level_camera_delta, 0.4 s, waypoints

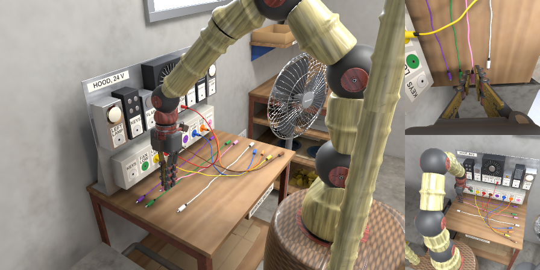R -141 591 805, -7 99 -9, 81 0 -59, 11. Camera 679, -2 47 88, 100 4 0

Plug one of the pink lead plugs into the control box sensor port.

R517367428506513493489
